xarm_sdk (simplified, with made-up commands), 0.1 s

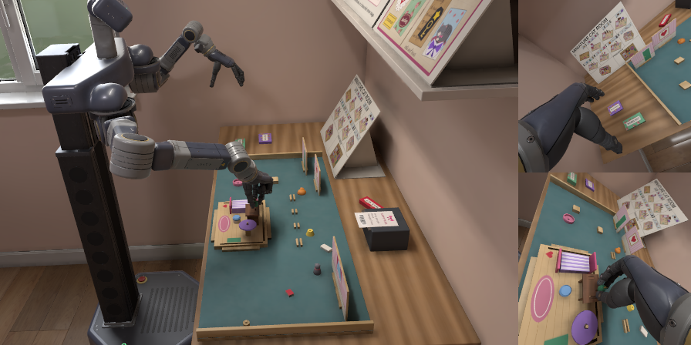R 462 -216 904, -1 -2 -100, 51 86 -2, 9, tips 15 33 125, 24 57 126, 6 59 126, -10 41 60, -22 40 54. L 367 367 1091, 0 0 -100, -100 0 0, 96, tips 15 12 123, 21 -106 124, 4 -106 125, -13 -107 122, -28 -104 102. Base. Camera 479 -1437 1697, 0 87 -49, 100 -2 -4
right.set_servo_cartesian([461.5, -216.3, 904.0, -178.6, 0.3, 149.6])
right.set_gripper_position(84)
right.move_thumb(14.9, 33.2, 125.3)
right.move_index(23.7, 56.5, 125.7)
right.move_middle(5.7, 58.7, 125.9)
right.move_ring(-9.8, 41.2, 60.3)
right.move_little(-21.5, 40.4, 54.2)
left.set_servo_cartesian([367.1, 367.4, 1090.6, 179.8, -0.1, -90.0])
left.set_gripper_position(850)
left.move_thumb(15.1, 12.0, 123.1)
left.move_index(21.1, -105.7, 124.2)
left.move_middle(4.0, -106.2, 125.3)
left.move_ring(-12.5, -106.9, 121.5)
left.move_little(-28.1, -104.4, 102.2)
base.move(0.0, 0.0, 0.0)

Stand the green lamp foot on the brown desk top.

right.set_servo_cartesian([460.4, -216.8, 896.5, -178.6, 0.3, 149.6])
right.set_gripper_position(0)
right.move_thumb(15.1, 40.6, 123.8)
right.move_index(23.1, 53.4, 124.8)
right.move_middle(5.6, 54.8, 124.5)
right.move_ring(-10.1, 40.9, 59.9)
right.move_little(-21.2, 40.3, 54.1)
left.set_servo_cartesian([367.1, 367.3, 1090.6, 179.9, -0.1, -90.0])
base.move(-0.1, 0.1, 0.0)
